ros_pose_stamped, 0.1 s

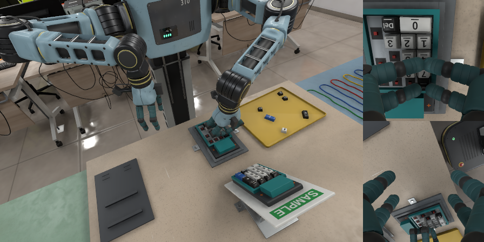R 368 -216 135, 0 0 -100, -90 43 0, 70, tips 19 -43 131, 19 43 131, -19 43 131, -19 -43 131. L 452 -6 30, -18 0 -98, 1 100 0, 0, tips 19 7 109, 19 -7 109, -19 -10 109, -19 10 109. Base. Camera 816 -248 543, -67 18 -72, 39 91 -13
right_pose: {position: {x: 0.3681, y: -0.2158, z: 0.1348}, orientation: {x: 0.534, y: -0.845, z: -0.001, w: 0.001}}
right_gripper: {position: 0.0699}
right_thumb: {thumb_x: 0.0187, thumb_y: -0.0433, thumb_z: 0.1312}
right_index: {index_x: 0.0186, index_y: 0.0427, index_z: 0.1314}
right_middle: {middle_x: -0.0186, middle_y: 0.0431, middle_z: 0.1311}
right_ring: {ring_x: -0.0186, ring_y: -0.0434, ring_z: 0.1309}
left_pose: {position: {x: 0.4523, y: -0.0058, z: 0.0295}, orientation: {x: -0.006, y: -0.996, z: 0.001, w: 0.090}}
left_gripper: {position: 0.0000}
left_thumb: {thumb_x: 0.0186, thumb_y: 0.0066, thumb_z: 0.1087}
left_index: {index_x: 0.0186, index_y: -0.0065, index_z: 0.1087}
left_middle: {middle_x: -0.0186, middle_y: -0.0100, middle_z: 0.1089}
left_ring: {ring_x: -0.0186, ring_y: 0.0103, ring_z: 0.1090}
base: {forward: 0.0000, left: 0.0000, turn_left: 0.000}

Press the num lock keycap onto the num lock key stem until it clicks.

right_pose: {position: {x: 0.3680, y: -0.2157, z: 0.1346}, orientation: {x: 0.534, y: -0.845, z: -0.001, w: 0.001}}
right_thumb: {thumb_x: 0.0187, thumb_y: -0.0439, thumb_z: 0.1305}
right_index: {index_x: 0.0186, index_y: 0.0432, index_z: 0.1311}
right_middle: {middle_x: -0.0186, middle_y: 0.0428, middle_z: 0.1312}
right_ring: {ring_x: -0.0186, ring_y: -0.0433, ring_z: 0.1309}
left_pose: {position: {x: 0.4517, y: -0.0055, z: 0.0153}, orientation: {x: -0.006, y: -0.996, z: 0.000, w: 0.088}}
left_gripper: {position: 0.0003}
left_thumb: {thumb_x: 0.0186, thumb_y: 0.0051, thumb_z: 0.1074}
left_index: {index_x: 0.0186, index_y: -0.0048, index_z: 0.1070}
left_middle: {middle_x: -0.0186, middle_y: -0.0064, middle_z: 0.1071}
left_ring: {ring_x: -0.0186, ring_y: 0.0063, ring_z: 0.1071}
